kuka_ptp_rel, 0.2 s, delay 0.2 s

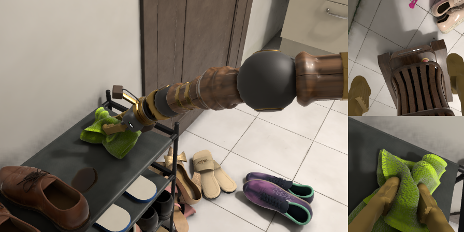R joints 80 18 -44 56 -29 28 -103, 564 -656 571, 63 -43 -64, -56 -83 0, 17. L joints 118 -11 36 90 -45 -39 65, 430 -17 660, -1 0 -100, 0 -100 0, 100. Torso joints 201. Camera 569 50 1203, -18 -74 -65, -98 20 4

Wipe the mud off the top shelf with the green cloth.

R: PTP_REL {A1 0.69, A2 -4.35, A3 -0.94, A4 2.70, A5 2.42, A6 1.16, A7 -1.71}
R: GRIP(8.4)
